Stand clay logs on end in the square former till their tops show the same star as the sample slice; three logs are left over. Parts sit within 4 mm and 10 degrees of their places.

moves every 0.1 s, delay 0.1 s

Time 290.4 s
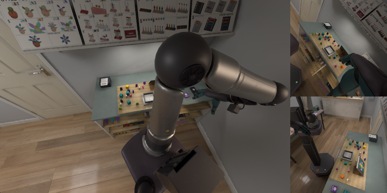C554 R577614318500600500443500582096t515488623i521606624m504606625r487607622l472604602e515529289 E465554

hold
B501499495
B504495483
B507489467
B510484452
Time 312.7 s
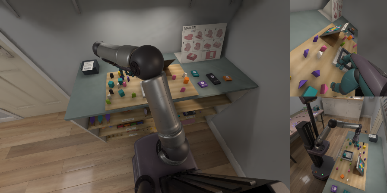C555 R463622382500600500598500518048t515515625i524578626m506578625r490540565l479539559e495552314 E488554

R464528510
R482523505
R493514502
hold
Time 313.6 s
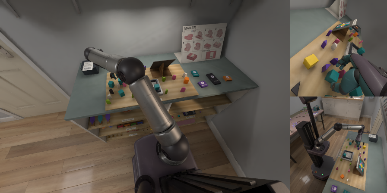C555 R450632386500600500598500518048t515515625i524578626m506578625r490540565l479539559e487561319 E488554

R502514499500502500500t500505500i500494500m500495500
R502514499t500505500i500494500m500495500
Ri500494500m500495500
R501502499t499505500i500494500m500495500
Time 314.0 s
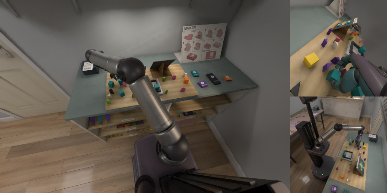C555 R451636385500600500599500516033t516522625i524569626m506571625r490540565l479539559e487562320 E488554

Rt499505500i500498500m500495500
Rt500501500m500495500
Rt500504499i499496499m500499499
Rt501509497i499494498m500497498r500501498l500501498
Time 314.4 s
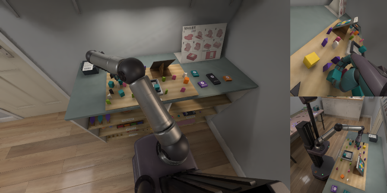C555 R451636386500600500599500516029t515523625i524567626m506567626r490540565l479539559e487562321 E488554

R501498499t501511497r500500497l501500497
R501491499t501510498i500494499m500496499r500500497l501500497
R502480499r500500497l501500497
R508465496i499494499r500500497
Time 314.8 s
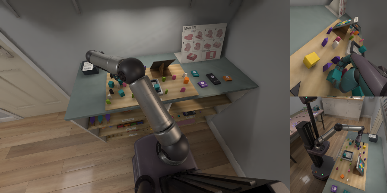C555 R451635385500600500599500516028t515525624i524566626m507567625r490540562l479539556e487562320 E488554

R517454492r500500497l500500498
R531453486500499500500r500501497l500500498
R543460480
R552471475500499500500r500501498l500501498
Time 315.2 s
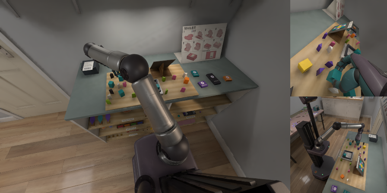C555 R457621383500600500599500517027t515524624i524566626m507567625r490540559l479539553e494552314 E488554

R557481473500499500500
R560490471
R561496471500499500500r499501499l500501499
R561500470
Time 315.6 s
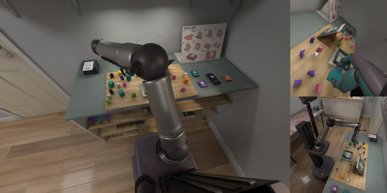C555 R475616374500600500598500518027t515524624i524566626m507567625r490541557l479540552e508539302 E488554

R560503471500499500500
R559508471r500502499l500501499
R556514473
R542518479
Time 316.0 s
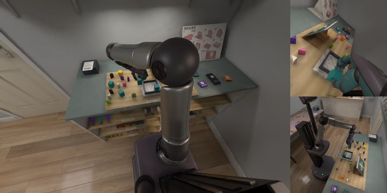C555 R494617365499600500598501519027t515524624i524566626m507567625r490543556l478542551e518532290 E488554

R527520487
R513514494
R506508497
hold
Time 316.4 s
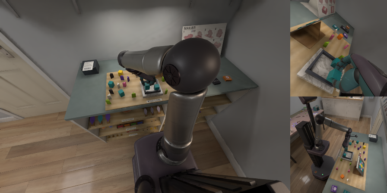C555 R503623361499600500598501519027t515524624i524566626m507567625r490543556l478542550e520531287 E488554

hold
hold
R502501500500501500500
R503503501501502500500
R503507501
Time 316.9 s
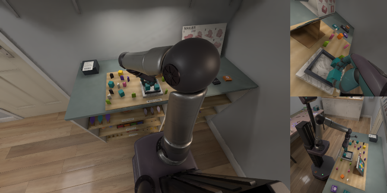C555 R503624361500600500598500519027t515524624i524566626m507567625r490543556l478542550e520531288 E488554

R502510500e500502507
R501512499e500503508
R500512498
R500510498
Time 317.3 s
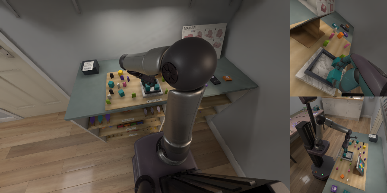C555 R504627361500600501598500517027t515524624i524566626m507567625r490543556l478542550e520532290 E488554

R501508498
R501505499
R501502499500500500500
hold
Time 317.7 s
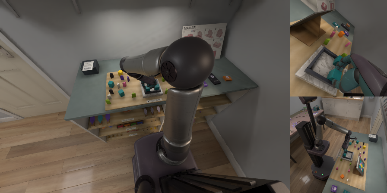C555 R504630361500600501598500517027t515524624i524566626m507567625r490543556l478542550e519532291 E488554

hold
R501500499t501505499i500497499m500498499
Rt499500500i500499500m500499500
Rt500498500i500502500m500502500
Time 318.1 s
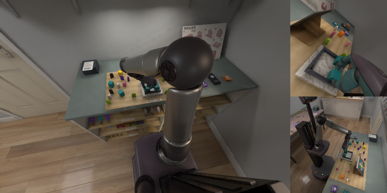C555 R504630361500600501599500517029t515524624i524567626m507567625r490543556l478542550e519532291 E488554

Rt500496500i500504500m500504500
Rt500490500i500513500m500511500r500499502l500499501
Rt500492500i500511500r500496504l501498505
Rt500496500i500506500r500499505l500499504
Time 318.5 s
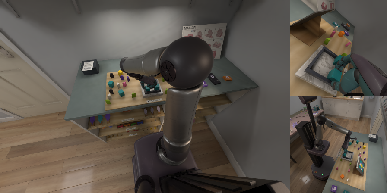C555 R504630361500600501599500517047t515515625i524578626m507577625r490542558l478541552e519532291 E488554

Rr500499503l501498504
Rr500501504l501499504
Rm499500500l501499504
R500494499i500500499r500500503
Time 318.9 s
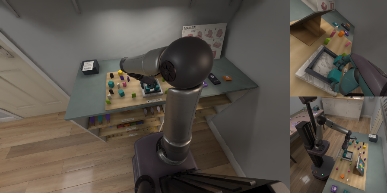C555 R504630361500600501599500517049t515515624i524579626m507578625r490541563l479539558e519532291 E488554

R498484499500499500500
R486476498500495500500r500500502l500500501
R466473496500491500500r500499501
R448477494500486500500r500499501
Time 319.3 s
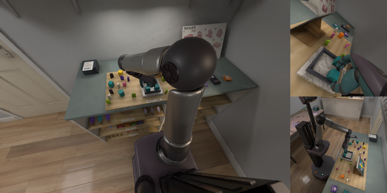C555 R499624361500600501598500521049t515515624i524579625m506578625r490541565l479539559e519532289 E488554

R435484493500482500500
R431492492499479500500
R429499492499478500500
R430508492499478501500
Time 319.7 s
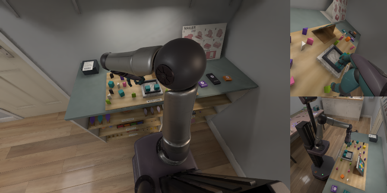C555 R477620359500600500591500542049t515515624i524579625m506578625r490540566l479539560e514533291 E488554

R433518492500480501500
R446526493500483501500
R465529495500488501500
R482525497500493501500
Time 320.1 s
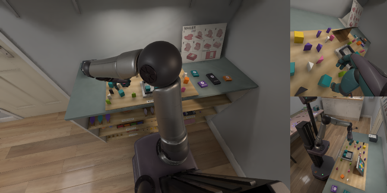C555 R458628357500600499580500560049t515515624i524579625m506578625r490540566l479539560e506537296 E488554

hold
hold
hold
R501500499
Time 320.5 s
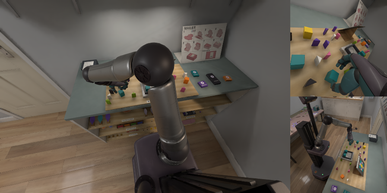C555 R456631356500600500579500562049t515515624i524579625m506578625r490540566l479539560e504538298 E488554

hold
R501501499t500505500i500495500m500495500
R501508500
R501515500t500505500m500495500e497504508
R502514499t500505500i500496500m500495500
R502508499t500504500i500496500m500495500
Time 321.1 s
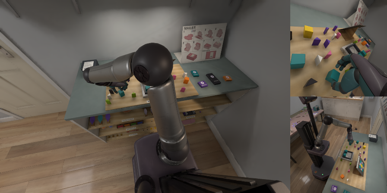C555 R456635356500600499579501562038t515520625i524574625m506573625r490540566l479539560e503539299 E488554

R501502499501499500500t500504500i500496500m500495500
Rt500505500i500496500m501495500
R501500499t500505500i500496501m501500500
R501500499500500500500t500500499i500496501
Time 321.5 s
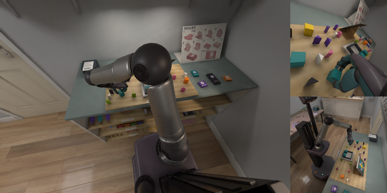C555 R456636356500600500578500562029t515524625i524569625m506568626r490540566l479539560e503539300 E488554

Rt500503499i499500500m500497499
R501498500t500508498i499498498m499494498r500500498l500501498
R501491500t501511498i499497498r500500497l501500497
R503482501500501500500r500500497l501501497
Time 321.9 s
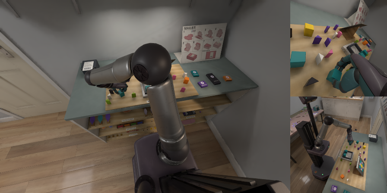C555 R456636356500600500578500562028t515525624i524568625m506567625r490540565l478539558e503539299 E488554

R514471505500503500500r500500497l501501497
R528464510500506500500r500500497
R543467515500510500500t500509498r500500497l500500498
R553475519500512500500
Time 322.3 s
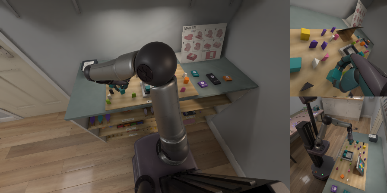C555 R461627359500600500581500559028t515525624i523568625m506567625r490540561l479540555e508536296 E488554

R559485522500514500500r500501497l500500498
R561491523500515500500
R562495523500515500500
R562497523500515500500r499501498l500501498
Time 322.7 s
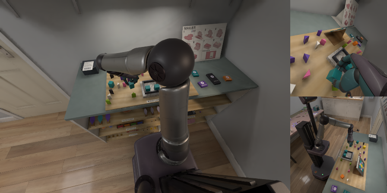C555 R480622366500600500589500546028t515525624i523568625m506568625r490541558l479540553e514534294 E488554

R562499523500515500500
R562500523500515500500
R562500523500514500500t499509499r500502499l500501500e513501509
R560501522500512500500
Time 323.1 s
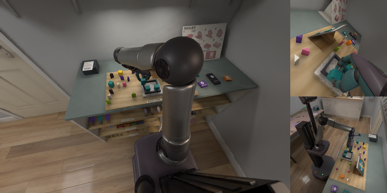C555 R500622374499600499595501530028t515525624i523568625m506568625r490542556l478541551e518534295 E488554

R549503518501508500500
R535505512501505499500
R519503506
R509502502
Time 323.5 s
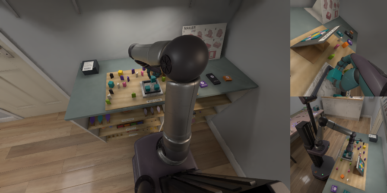C555 R515623380500600500598500521028t514525625i523568625m506568625r490543556l478542551e521534298 E488554

hold
hold
R501499500
hold
R501500499499500501500
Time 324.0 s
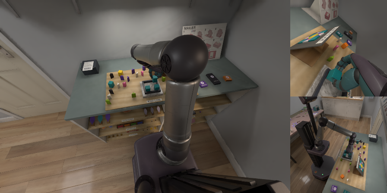C555 R516624380500600500598500520028t514525625i523568625m506568625r490543556l478542551e521534298 E488554

R501502499497500503500
R500505499496499504500
R500508499
R501511500
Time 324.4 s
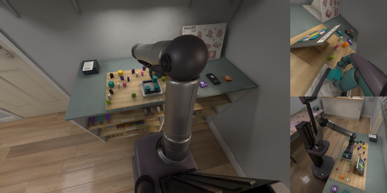C555 R516625380497600497598503521028t514525625i523568625m506568625r490543556l478542551e521535299 E488554

R502512500
R502511501
R502509500
R501507499
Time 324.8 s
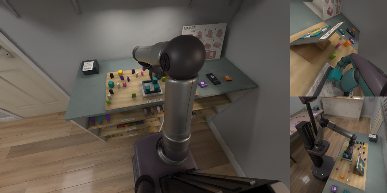C555 R516629381497600496598504521028t514525625i523568625m506568625r490543556l478542551e521536301 E488554

R501504499
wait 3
Rt500505499i500498500m500498500
Rt500501500i500500501m500499500
Rt500498500i500502500m500502500
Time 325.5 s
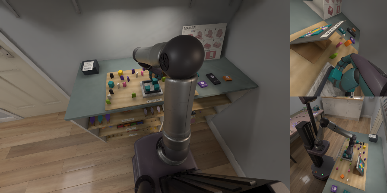C555 R516630381497600496598504521029t514524625i524569626m506568626r490543556l478542551e520536301 E488554

Rt500496500i500504500m500504500
Rt500489500i500511500m500511500r500499502l500499501
Rt500490499i500508500m500509500r500496503l501498505
Rt501495499i500504500m500505500r500499505l500499503
Rr500499503l501498503
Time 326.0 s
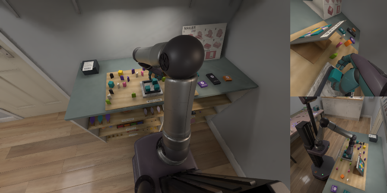C555 R516630380497600496598504521049t514514625i524578625m506578626r490540558l478540554e520536301 E488554

Rr500501505l501498503
hold
R501494499r500501503
R500484499r500500502l500500501
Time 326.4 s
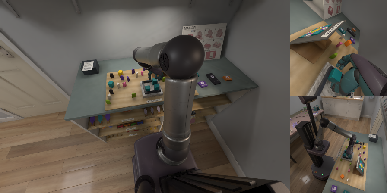C555 R516630380497600496598504521049t515515624i523578625m506578626r490541564l479538558e521536301 E488554

R489475499500496500500l500500501
R468472499501491500500r500499501
R448476498501484499500r500499501l500501501
R435485497501478499500
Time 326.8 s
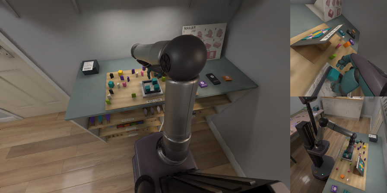C555 R510623380497600497596504527049t515515624i524578625m506578626r490541565l479538559e519535298 E488554

R430492497501474499500
R428497497501471500500
R427498497501469500500
R427499497501467501500e489505505
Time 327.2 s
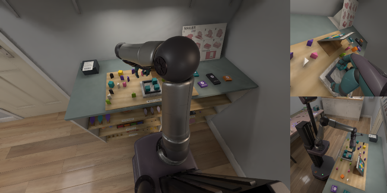C555 R487620380499600497584502554049t515515624i523578625m506578626r490540566l478539559e515535298 E488554

R426499496502467501500e489506507
R427499497502467501500
R427499496502468501500
R427501497502469501500
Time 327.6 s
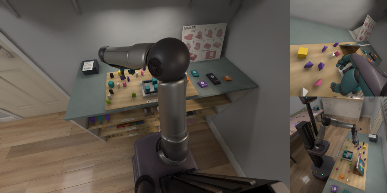C555 R463620379500600498558501581049t515515624i523578625m506578626r490540566l478539559e511538301 E488554

R429507496501472501500
R433517497501475501500
R447525497501480501500
R467530498501487501500
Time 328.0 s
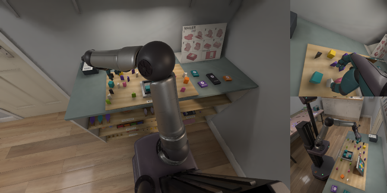C555 R439623378500600499530501595049t515515624i523578625m506578626r490540566l478539559e503542306 E488554

R485526498
R496516499
R500507499
hold
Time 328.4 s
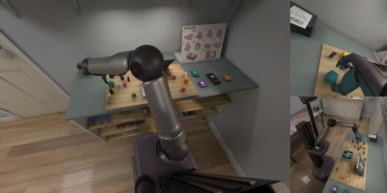C555 R433631378500600500522500597049t515515624i523578625m506578626r490540566l478539559e500545308 E488554

hold
hold
R501508499500499500500t500505500i500495500m500495500
R502515499
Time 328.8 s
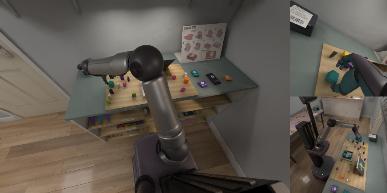C555 R433632378500600500522500598046t515516624i524577625m506577626r490540566l478539559e500545308 E488554

R502515499t500505500i500495500m500494500
Rt500504500i500495500m500494500
Rt500503500i500495500m500494500
R501500499t500504500i500495500m500494500
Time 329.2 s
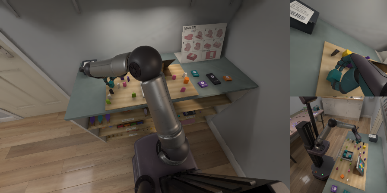C555 R433636378500600500521500598033t515521624i523569625m506569626r490540566l478539559e499545308 E488554

Rt500504500i500495500m500494500
Rt499504500i500495500m500499500
Rt500502500i500499500m500498499
R501498499t500506499i500498499m500496498r500500498l501500499
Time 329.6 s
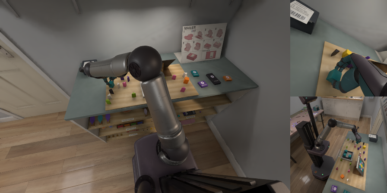C555 R433636378500600500521500598029t515523625i524566626m506567626r490540566l478539559e499545308 E488554

R501491499t501509498i499496499m500495498r500500497l501500497
R504480499r500500497
R515467499501497500500t501509498i499495499m500494498r500500497l501500497e520487491
R529458499500494500500r500500497
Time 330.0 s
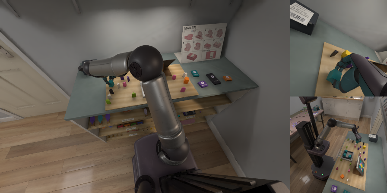C555 R435631378500600500521500598028t516524624i523566626m506566625r490540562l479539556e501544307 E488554

R546462499500491500500r500500497l500501498
R557470499500490500500r500500497l500500498
R564481499500488500500
R567488499500487500500r500501497l500501498
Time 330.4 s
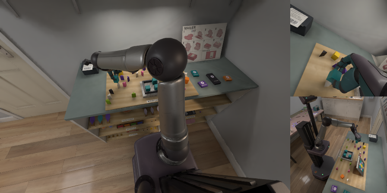C555 R451620378500600500510500600027t516523624i523566626m506566625r490540559l479539553e516535298 E488554

R569493499500487500500
R570497498500487500500
R570499498500487500500m500495499r499501499l500501499
R570501498500487500500
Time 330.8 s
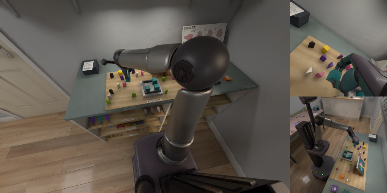C555 R473619378500600499494501600027t516523624i523566626m506566626r490541557l478541552e527530286 E488554

R569502499501488500500
R567505499501490500500r500502499
R553508499501493500500
R538511499500495500500
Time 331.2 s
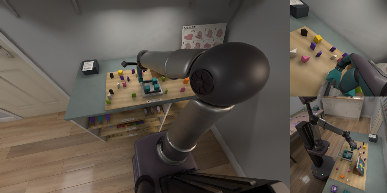C555 R494621378499600500482500598027t516524624i523566626m506566626r490543556l478541551e532529278 E488554

R521509499
hold
hold
hold
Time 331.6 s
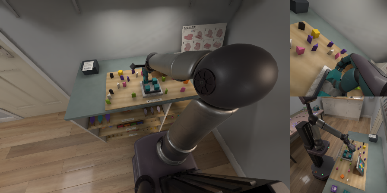C555 R500623377500600500480500598027t516524624i523566626m506566626r490543556l478541551e532529278 E488554

hold
R501501500500500499500
R502503500499499498500
R502507500
R501510500
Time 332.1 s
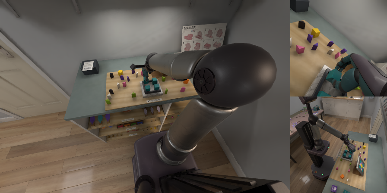C555 R500624378501600499479501598027t516524624i523566626m506566626r490543556l478541551e532529279 E488554

R500512500
R499512500
R499510500
R500509499
